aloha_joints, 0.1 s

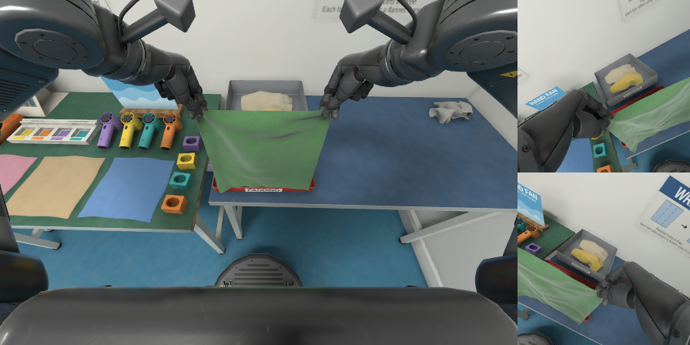R joints 91 50 -54 132 -103 99 -100, 381 -139 1133, 0 21 -98, 100 0 0, 0, tips 18 50 124, 24 56 127, 5 35 117, -10 42 56, -22 42 51. L joints 93 47 -56 131 76 -100 82, 381 123 1133, 0 -21 -98, -100 1 0, 0, tips 17 -49 122, 26 -53 126, 5 -36 118, -10 -43 56, -22 -42 51. Torso joints 296. Base. Head 0 55. Camera 81 0 1373, 54 0 -84, 0 -100 0
[1.615, 0.814, -0.986, 2.288, 1.334, -1.741, 1.429, 0.00, 0.017, -0.049, 0.122, 0.026, -0.053, 0.126, 0.005, -0.036, 0.118, -0.010, -0.043, 0.056, -0.022, -0.042, 0.051, 1.587, 0.867, -0.949, 2.303, -1.799, 1.736, -1.746, 0.00, 0.018, 0.050, 0.124, 0.024, 0.056, 0.127, 0.005, 0.035, 0.117, -0.010, 0.042, 0.056, -0.022, 0.042, 0.051, 0.296, 0.000, 0.000, 0.000, 0.001, 0.960]

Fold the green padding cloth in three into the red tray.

[1.603, 0.790, -1.005, 2.186, 1.287, -1.711, 1.348, 0.00, 0.021, -0.080, 0.103, 0.017, -0.030, 0.116, 0.004, -0.031, 0.115, -0.010, -0.043, 0.056, -0.021, -0.042, 0.051, 1.579, 0.841, -0.971, 2.203, -1.844, 1.706, -1.822, 0.00, 0.020, 0.086, 0.101, 0.018, 0.031, 0.115, 0.004, 0.033, 0.115, -0.011, 0.042, 0.056, -0.021, 0.041, 0.051, 0.296, 0.000, 0.000, 0.000, 0.001, 0.957]
